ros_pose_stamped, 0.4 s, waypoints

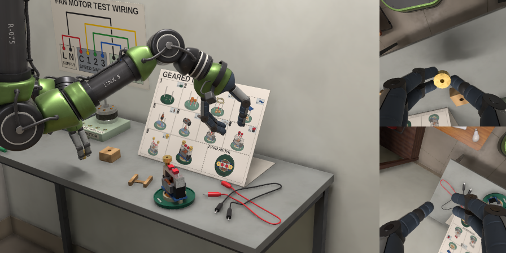R 462 -394 314, 31 -14 -94, -63 71 -31, 28, tips 0 -23 146, 12 22 146, -12 22 147. L 406 172 79, 20 -3 -98, 25 97 2, 17, tips 0 19 145, 12 -16 146, -12 -15 146. Base. Camera -461 -1282 855, 61 68 -39, 73 -68 -4
right_pose: {position: {x: 0.4621, y: -0.3939, z: 0.3141}, orientation: {x: -0.360, y: 0.917, z: -0.124, w: 0.123}}
right_gripper: {position: 0.0279}
right_thumb: {thumb_x: 0.0000, thumb_y: -0.0229, thumb_z: 0.1455}
right_index: {index_x: 0.0115, index_y: 0.0219, index_z: 0.1464}
right_middle: {middle_x: -0.0115, middle_y: 0.0222, middle_z: 0.1466}
left_pose: {position: {x: 0.4058, y: 0.1720, z: 0.0786}, orientation: {x: 0.129, y: 0.986, z: -0.002, w: 0.103}}
left_gripper: {position: 0.0171}
left_thumb: {thumb_x: 0.0000, thumb_y: 0.0186, thumb_z: 0.1448}
left_index: {index_x: 0.0115, index_y: -0.0160, index_z: 0.1463}
left_middle: {middle_x: -0.0115, middle_y: -0.0152, middle_z: 0.1463}
base: {forward: 0.0000, left: 0.0000, turn_left: 0.000}

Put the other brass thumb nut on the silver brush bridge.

right_pose: {position: {x: 0.4626, y: -0.3940, z: 0.3139}, orientation: {x: -0.360, y: 0.917, z: -0.123, w: 0.123}}
right_gripper: {position: 0.0275}
right_thumb: {thumb_x: 0.0000, thumb_y: -0.0223, thumb_z: 0.1455}
right_index: {index_x: 0.0115, index_y: 0.0212, index_z: 0.1464}
right_middle: {middle_x: -0.0115, middle_y: 0.0215, middle_z: 0.1465}
left_pose: {position: {x: 0.4337, y: 0.0499, z: 0.1311}, orientation: {x: 0.301, y: 0.938, z: -0.024, w: 0.169}}
left_gripper: {position: 0.0016}
left_thumb: {thumb_x: 0.0000, thumb_y: 0.0121, thumb_z: 0.1428}
left_index: {index_x: 0.0115, index_y: -0.0095, index_z: 0.1443}
left_middle: {middle_x: -0.0115, middle_y: -0.0092, middle_z: 0.1443}
